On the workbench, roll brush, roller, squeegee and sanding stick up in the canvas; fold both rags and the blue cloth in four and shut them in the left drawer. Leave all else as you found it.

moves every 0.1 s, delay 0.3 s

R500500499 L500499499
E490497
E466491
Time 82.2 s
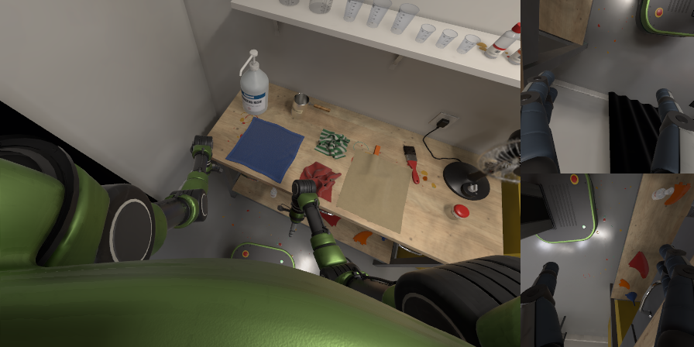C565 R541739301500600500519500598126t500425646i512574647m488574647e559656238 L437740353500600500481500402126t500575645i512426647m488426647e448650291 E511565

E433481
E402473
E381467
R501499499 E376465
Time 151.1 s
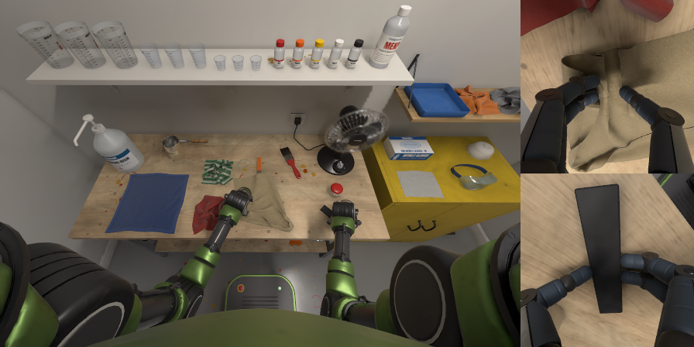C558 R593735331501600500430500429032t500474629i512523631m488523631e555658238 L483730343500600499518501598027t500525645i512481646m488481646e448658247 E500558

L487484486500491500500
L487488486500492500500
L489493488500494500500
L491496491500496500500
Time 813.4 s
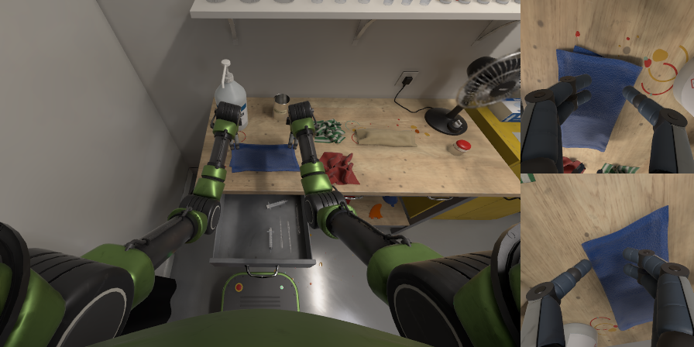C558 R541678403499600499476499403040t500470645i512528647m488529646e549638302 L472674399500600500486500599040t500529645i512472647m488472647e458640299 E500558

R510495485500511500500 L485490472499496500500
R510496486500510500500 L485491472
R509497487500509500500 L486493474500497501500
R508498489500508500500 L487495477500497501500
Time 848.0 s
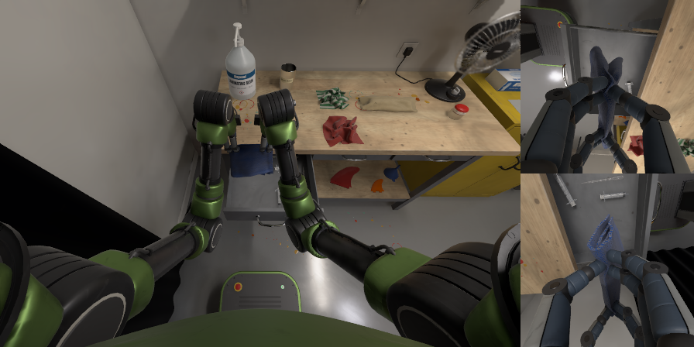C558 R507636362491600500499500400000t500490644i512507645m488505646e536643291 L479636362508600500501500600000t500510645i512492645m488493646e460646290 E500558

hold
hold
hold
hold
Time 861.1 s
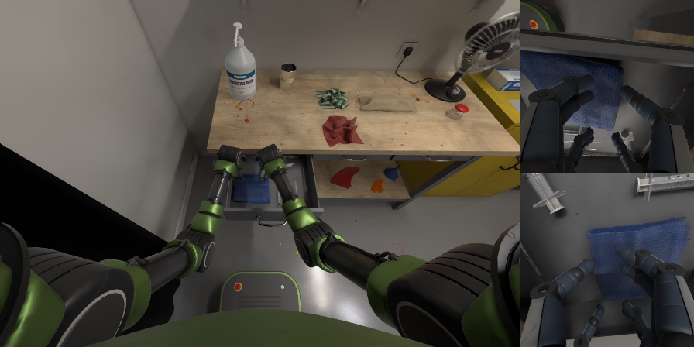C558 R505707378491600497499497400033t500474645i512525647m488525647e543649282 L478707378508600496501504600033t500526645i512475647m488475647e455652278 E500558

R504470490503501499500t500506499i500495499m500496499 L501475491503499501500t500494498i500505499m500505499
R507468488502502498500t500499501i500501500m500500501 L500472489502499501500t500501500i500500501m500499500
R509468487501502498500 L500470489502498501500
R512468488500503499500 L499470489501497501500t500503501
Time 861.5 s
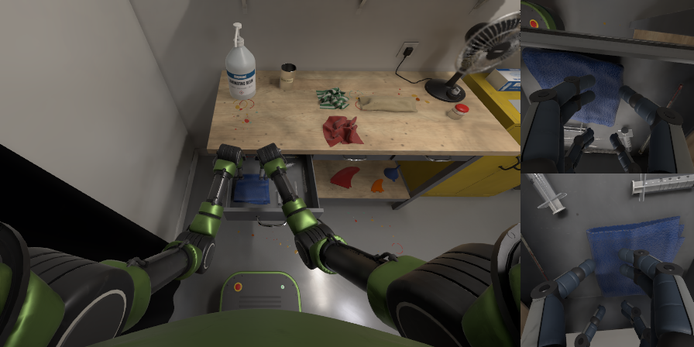C558 R506703377492600498498498400028t500476645i512522647m488523646e543650280 L478703377508600498500502600029t500523645i512477646m488478646e455652276 E500558

R514469488500502499500t500499500 L499471488500497501500i500499500
R517471487500502499500 L498472488500497501500
R519472487500502499500 L498472488500497501500
R521473487500503499500 L498472488500497501500
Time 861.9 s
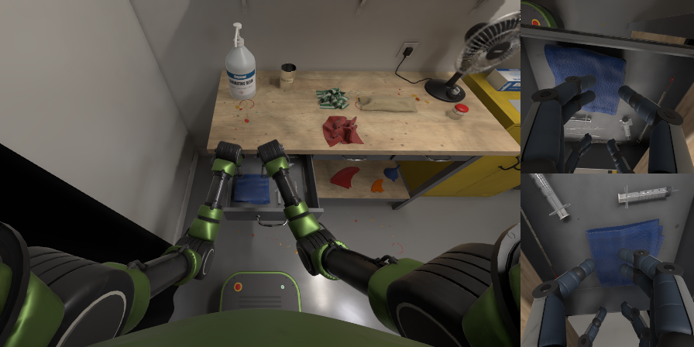C558 R509692373494600500496500400029t500476646i512522647m488523647e544652277 L478693374507600500498500600029t500524645i512477647m488477646e454653273 E500558

R521473487 L497473487499497501500
R521474487499502498500 L496473487499497502500
R521474487499502498500 L496474486500496502500
R522474486499503498500 L497473486
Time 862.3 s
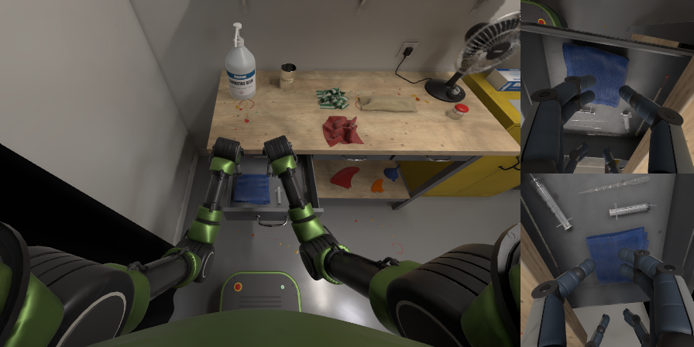C558 R515682369495600501493500400029t500476646i512523647m488523647e546653274 L477684370506600501494499600030t500524645i512477647m488477646e454654272 E500558

R522474485500504499500 L496473485500497501500
R522475485500504499500 L496473485499497501500
R522475485500505499500 L496474485499497501500
R522476486500505498500 L495474485499497501500
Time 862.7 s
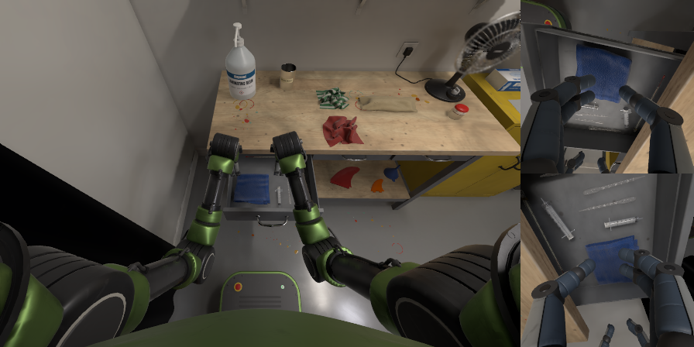C558 R522674365496600500490500400030t500476646i512523647m488523647e548653273 L476676366504600501491500600030t500524645i512477647m488477646e454654271 E500558

R522476486499505498500 L494474484500497502500
R523477485499504498500 L494474483
R523477485499504499500 L494475483500498501500
R521480485500504499500 L494478484499498501500
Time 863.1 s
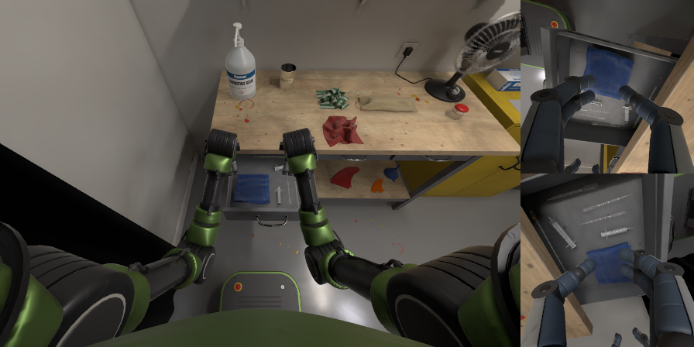C558 R531664360498600501484501401030t500476646i512523647m488523647e550654271 L474665360503600501487500599030t500524645i512477647m488477646e455654271 E500558

R518483487500504499500 L494481486499498501500
R515487490 L495485489
R511490493499502499500 L496489492500499501500
R506494495 L498493495
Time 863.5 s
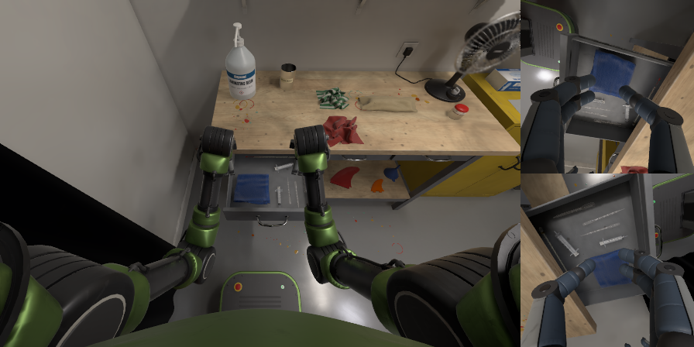C558 R539656355499600500479500402030t500476646i512523647m488523647e551654272 L472657355501600501484499599030t500524645i512477647m488477646e455654272 E500558

hold
hold
R500499499
hold
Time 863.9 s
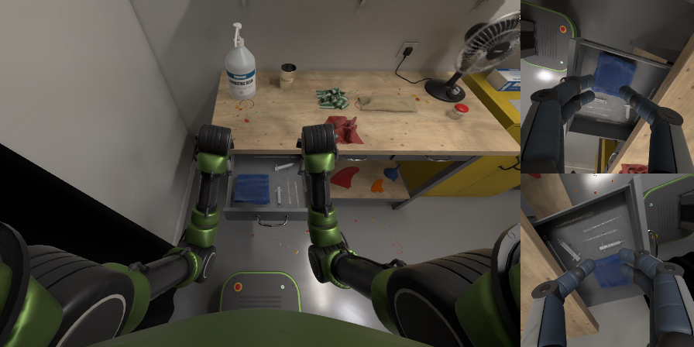C558 R543653352500600500476500403030t500476646i512523647m488523647e552654272 L471653352500600501482500598030t500524645i512477647m488477646e455654272 E500558

hold
B503496500
B509488500
B516478500
B523470500
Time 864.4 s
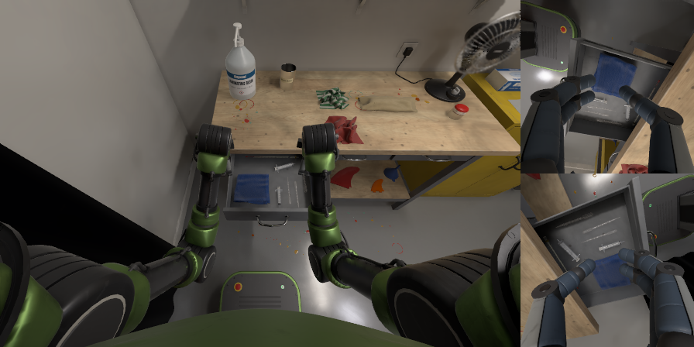C558 R543652352500600500476500403030t500476646i512523647m488523647e552654272 L471652352500600500482500598030t500524645i512477647m488477646e455654272 E500558

B528463500
B533457500
B536452500
B538449500
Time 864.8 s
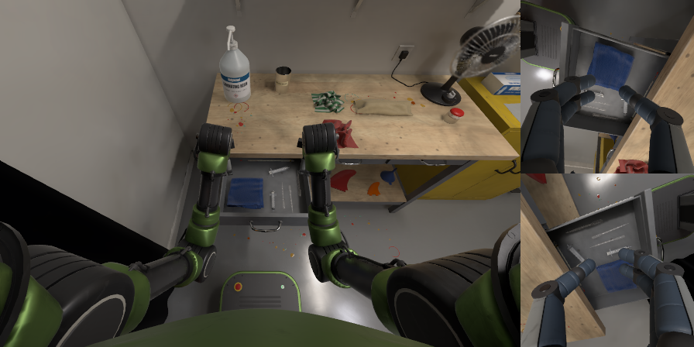C558 R544652353500600500476500403030t500476646i512523647m488523647e551654272 L471652353500600501482499598030t500524645i512477647m488477646e455654272 E500558

B539448500
B540448500
B539449500
B537451500
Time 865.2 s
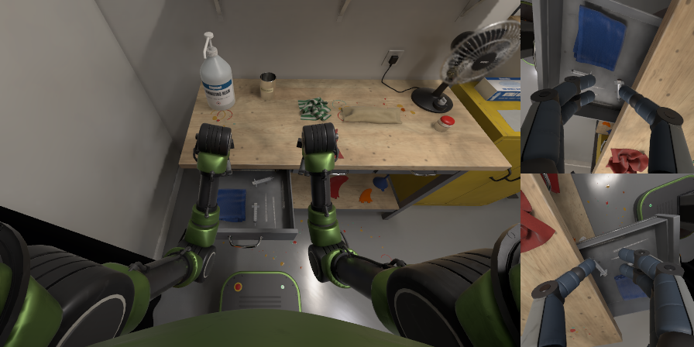C558 R543652352500600500476500403030t500476646i512523647m488523647e549654270 L471652352500600500482500598030t500524645i512477647m488477646e453654270 E500558

B533456500
B529461500
B524468500
B519476500
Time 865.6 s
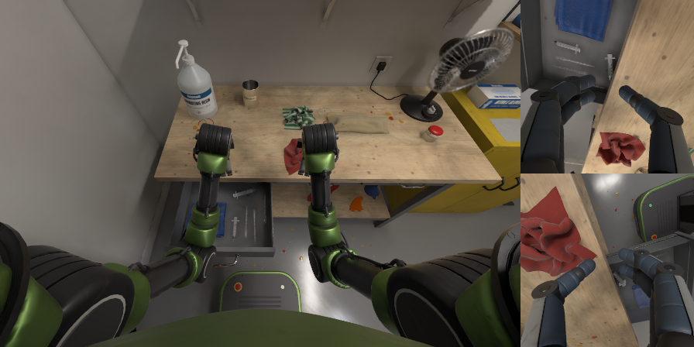C558 R543653352500600500476500403030t500476646i512523647m488523647e549654269 L470652352500600500482500598030t500524645i512477647m488477646e452654270 E500558

B512484500
B505493500
hold
hold
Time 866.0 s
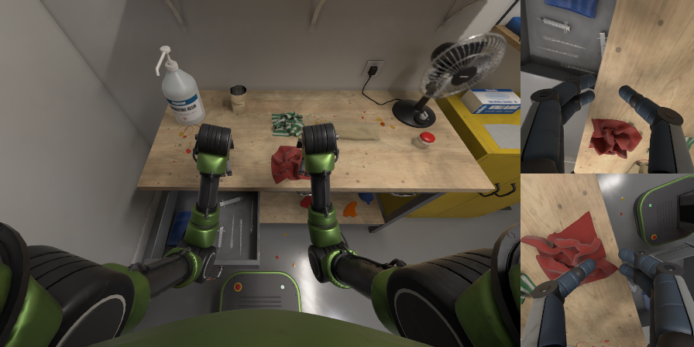C558 R542653352500600500476499403030t500476646i512523647m488523647e550654270 L470652351500600500482500598030t500524645i512477647m488477646e453654270 E500558

hold
hold
hold
hold
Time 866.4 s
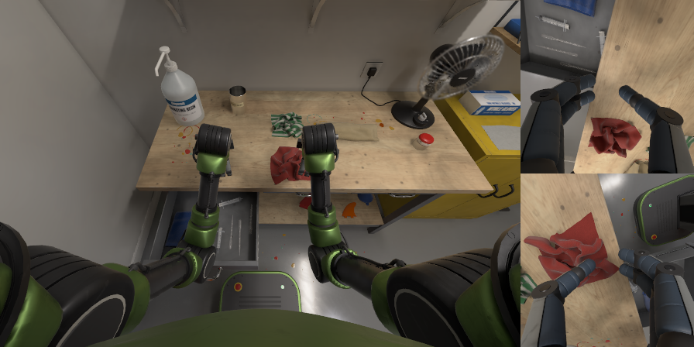C558 R543652352500600500476500403030t500476646i512523647m488523647e552654272 L471652352500600501482499598030t500524645i512477647m488477646e456654272 E500558

hold
hold
hold
hold
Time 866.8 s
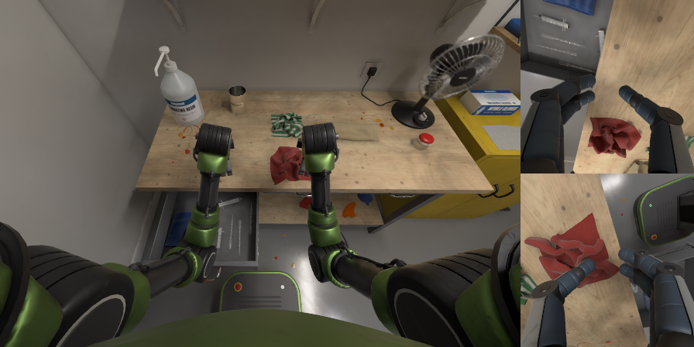C558 R543653352500600500476500403030t500476646i512523647m488523647e551654272 L471652352500600500482500598030t500524645i512477647m488477646e455654272 E500558

hold
R504502502 L509500501500499500500
R507504504500500501500 L520500502500498499500
R512508507501499502500 L533502503500497499500
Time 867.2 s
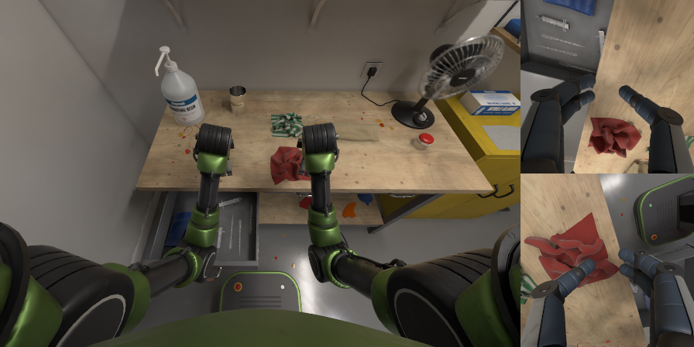C558 R543652352500600500476500403030t500476646i512523647m488523647e552654272 L471652352500600500482500598030t500524645i512477647m488477646e455654272 E500558

R515512510501499502500 L541505504501497498500
R516514511501499503500 L546508505501496498500
R515516511501499503500 L547510505501496498500
R513517509501499503500 L546513505500495498500
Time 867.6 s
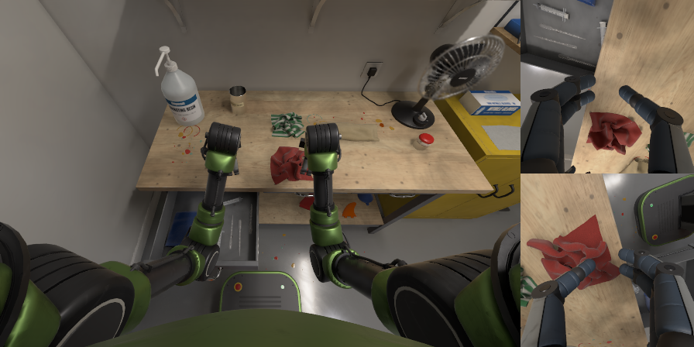C558 R545654354499600500477500403030t500476646i512523647m488523647e553654272 L476653353501600500480500598030t500524645i512477647m488477646e458653273 E500558

R511519508501498503500 L545516504501495497500
R508520506 L544519504501495497500
R505521505501499502500 L543522503501495497500
R503523503 L541525503
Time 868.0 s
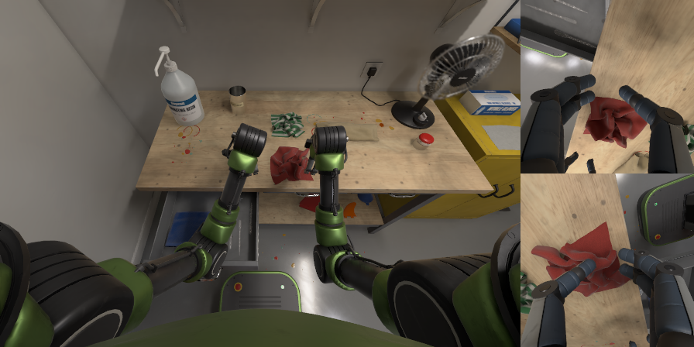C558 R551660358495600501478499402030t500476646i512523647m488523647e555654271 L494657355503600501475500597030t500524645i512477647m488477646e463652275 E500558

R501524502 L538527503501497498500
R501523501 L532528502
R500519501 L524527501
R500515500 L517523500
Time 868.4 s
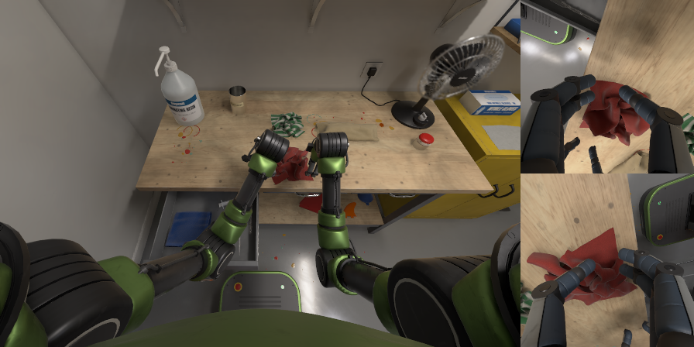C558 R553668360493600501480500402030t500476646i512523647m488523647e556655268 L510665357505600502470500595030t500524645i512477647m488477646e468650276 E500558

R499511499 L512517500
L506510499
L502504499
hold
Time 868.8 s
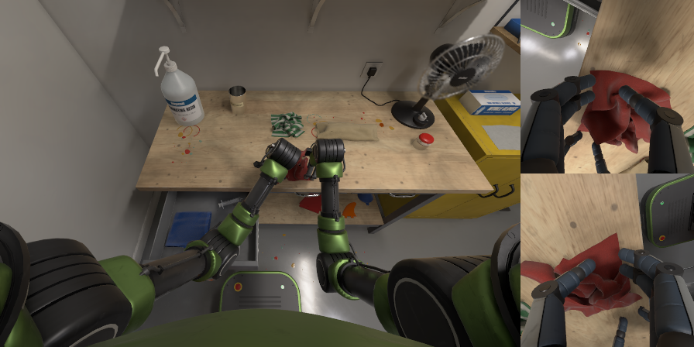C558 R553675361493600501479500402030t500476646i512523647m488523647e556656265 L518675358506600502468500595030t500524645i512477647m488477646e471650276 E500558

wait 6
R498502504 L498502503
R498505507 L497504506
R498504507 L498504505
R499502503
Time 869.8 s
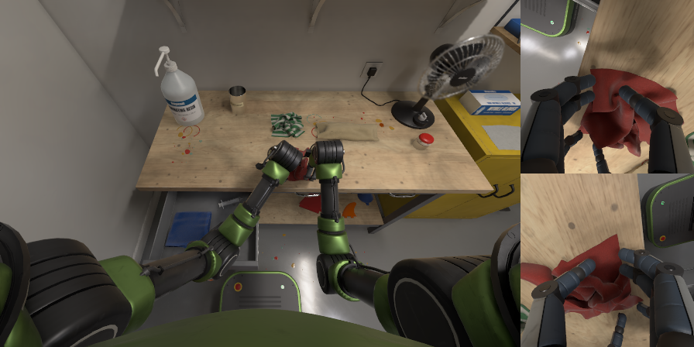C558 R553676361493600501479500402030t500476646i512523647m488523647e556656264 L520676358506600503469500595030t500524645i512477647m488477646e471650275 E500558

L499500500
hold
hold
R499502499 L500502499
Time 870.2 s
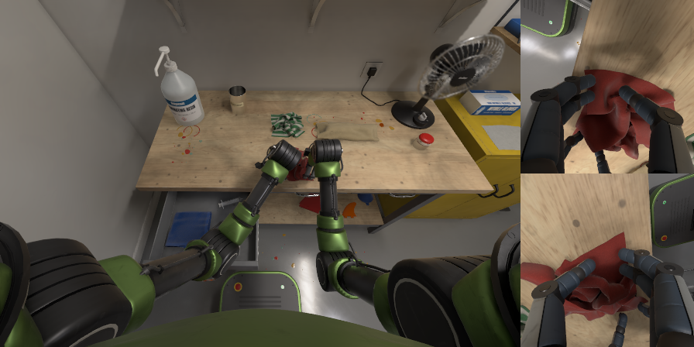C558 R552678363493600501479500402030t500476646i512523647m488523647e556656265 L519678359506600503469500595030t500524645i512477647m488477646e471649276 E500558

R499505499 L500505499
R499507499 L500507499
R500507499 L499507499
R500505499 L499506499
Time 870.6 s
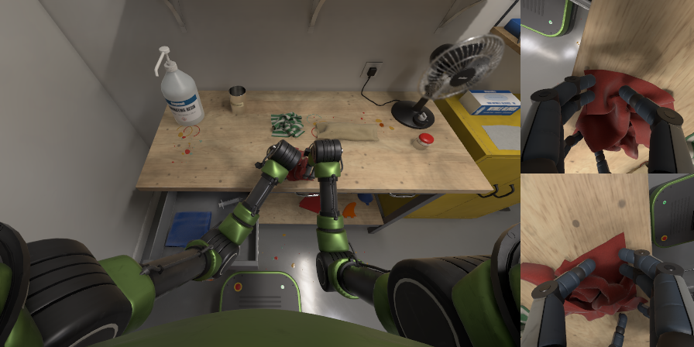C558 R552678363493600501479500402030t500476646i512523647m488523647e556656265 L519678360506600503469499595030t500524645i512477647m488477646e471649276 E500558

R500504499 L499504499
L499503499
R499502500 L499503499
R499502500
